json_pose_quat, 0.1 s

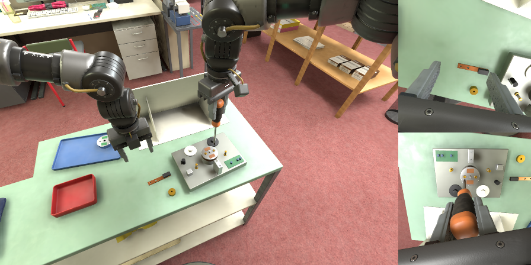R 546 -36 261, 0 0 -100, -68 73 0, 29. L 483 213 132, 0 0 -100, 49 -87 0, 72. Base. Camera 128 3 650, 65 2 -76, 3 -100 0
{"right": {"position": [0.546, -0.036, 0.261], "rotation": [0.001, 0.366, -0.930, 0.002], "gripper": 0.029}, "left": {"position": [0.483, 0.213, 0.132], "rotation": [0.002, 0.968, 0.253, -0.002], "gripper": 0.072}, "base": [0.000, 0.000, 0.000]}

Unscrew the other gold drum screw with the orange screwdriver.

{"right": {"position": [0.546, -0.036, 0.258], "rotation": [0.001, 0.334, -0.943, 0.002], "gripper": 0.000}}
